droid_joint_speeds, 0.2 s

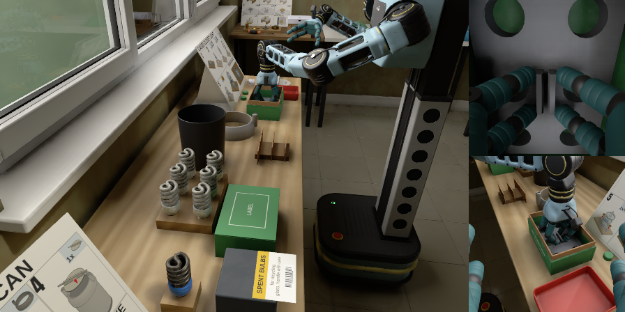R joints -30 35 40 132 -66 77 -147, 356 -246 1019, 40 86 -30, 91 -43 0, 112, tips 19 -66 131, 19 66 131, -19 66 131, -19 -66 131. L joints 57 -1 -68 63 51 -92 54, 490 -38 799, -1 0 -100, -100 4 1, 15, tips 19 15 131, 19 -16 131, -19 -16 131, -19 15 131. Torso joints 678. Base. Camera 402 1391 1373, 13 -85 -51, -99 -15 0

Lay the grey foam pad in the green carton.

[0.00, 0.00, 0.00, 0.00, 0.00, 0.00, 0.00, 0.00, 0.000, 0.000, 0.000, 0.000, 0.000, 0.000, 0.000, 0.000, 0.000, 0.000, 0.000, 0.000, 0.00, 0.00, 0.00, 0.00, 0.00, 0.00, 0.00, 0.73, 0.000, 0.034, 0.000, 0.000, -0.023, 0.001, 0.000, -0.028, 0.001, 0.000, 0.021, 0.001, 0.000, 0.000, 0.000, 0.00]
